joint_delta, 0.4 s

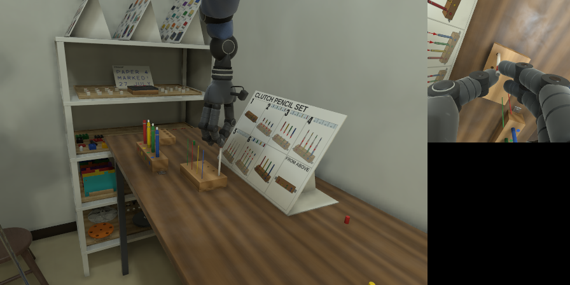R joints 120 39 -125 113 -68 15 -30, 713 -243 152, 0 -2 -100, -99 -16 1, 2, tips 0 -11 176, 15 8 176, -15 18 178. Torso joints 629. Base. Camera 178 -846 412, 62 72 -32, 77 -64 5

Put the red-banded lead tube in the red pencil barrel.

R531473526506481543532498t500502500i500496498m500501500 T499 B500500500
